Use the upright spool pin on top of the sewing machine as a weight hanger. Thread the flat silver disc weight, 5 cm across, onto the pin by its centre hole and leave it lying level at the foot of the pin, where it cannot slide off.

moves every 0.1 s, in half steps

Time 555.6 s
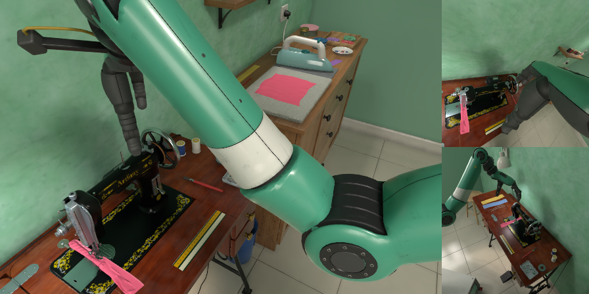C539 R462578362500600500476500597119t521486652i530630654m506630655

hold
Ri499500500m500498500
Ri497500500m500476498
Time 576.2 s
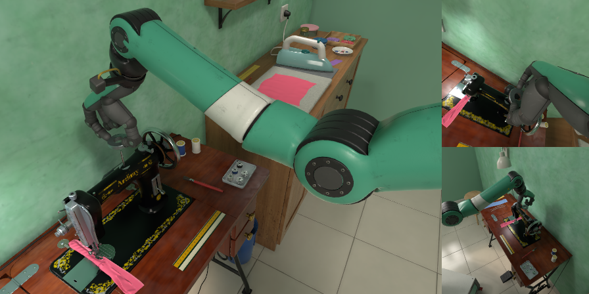C539 R443607385511599493415513551025t524526634i525588635m509556579

R489524508
hold
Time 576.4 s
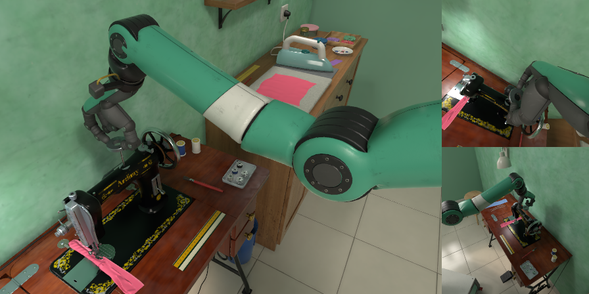C539 R442609385511599494415513551025t524526634i525588635m509556579

R501504503500500500500
R502500501500500500500
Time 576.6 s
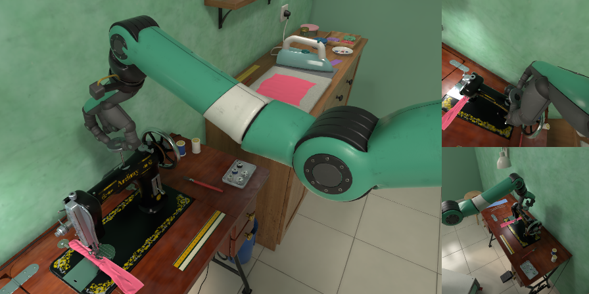C539 R442609385511599494415513551025t524526634i525588635m509556579

hold
R501502498501500503500
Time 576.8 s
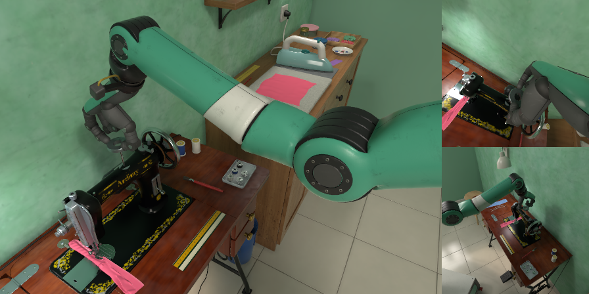C539 R442609385511599494415512551025t524526634i525588635m509556579

R501510498502500508500
R503518499503500511500
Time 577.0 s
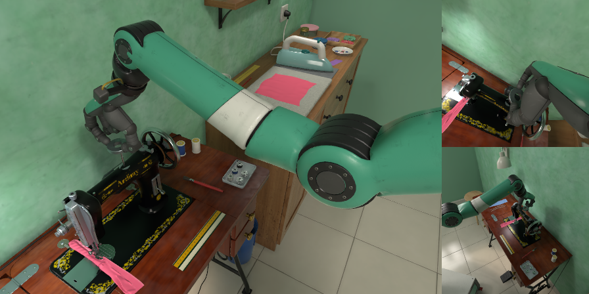C539 R442611385507600495414509551025t524526634i525588635m509556579

R504522500502500508500
R502524501
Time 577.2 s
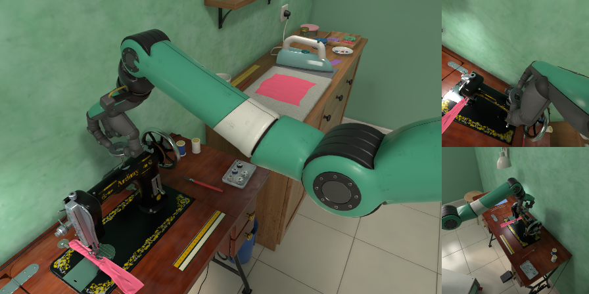C539 R442614385505600496414506551025t524526634i525588635m509556579

R499526502
R500528500
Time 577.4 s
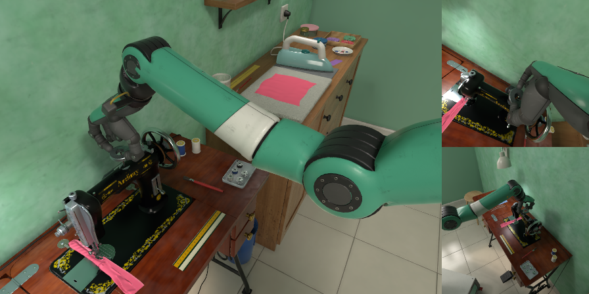C539 R442617385505600496414506551025t524526634i525588635m509556579

R500528500
R500528500
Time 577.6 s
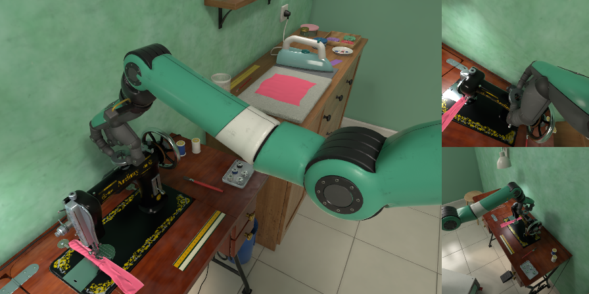C539 R442620385505600496414506551025t524526634i525588635m509556579

R500524500
R501518498
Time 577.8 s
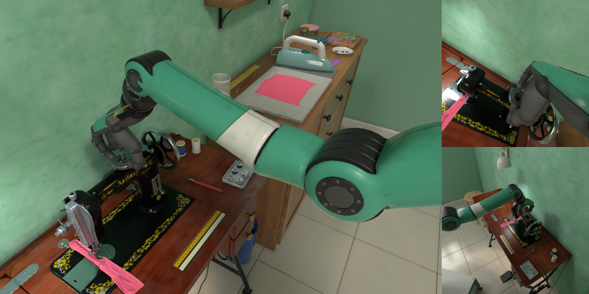C539 R442623385505600496414506551025t524526634i525588635m509556579

R500514500
R500512500
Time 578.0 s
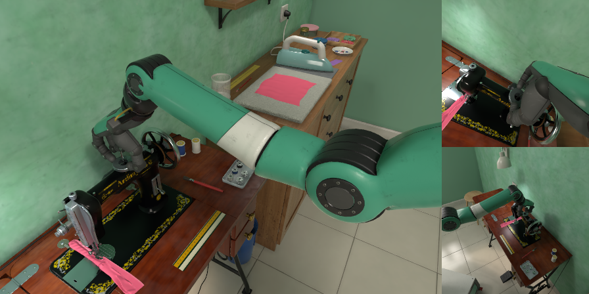C539 R442624385505600496414506551025t524526634i525588634m508556579

R500508500
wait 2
Rt501504499i501496500
R501504498t499500500i500499500
